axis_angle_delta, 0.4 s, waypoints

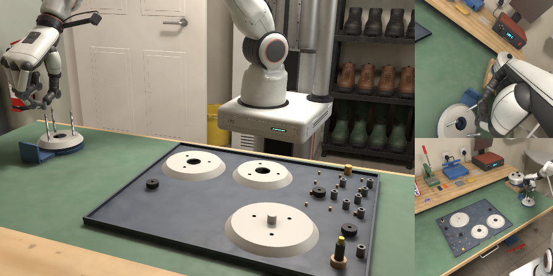R 677 -325 946, 1 0 -100, 100 7 1, 0, tips 24 50 154, 26 79 157, 9 63 92, -14 59 82, -31 58 74. Base. Camera 1359 527 1263, -81 -46 -36, -50 87 0

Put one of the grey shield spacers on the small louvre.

position: -0.2 -0.4 0.0; rotation: -0.41 0.91 -0.01 0.4; gripper: 0.1; thumb: 0.0 0.2 -0.1; index: 0.1 -0.3 -0.1; middle: 0.0 0.0 0.0; ring: 0.0 0.0 0.0; little: 0.1 -0.1 0.1
base: 0.0 0.0 0.0
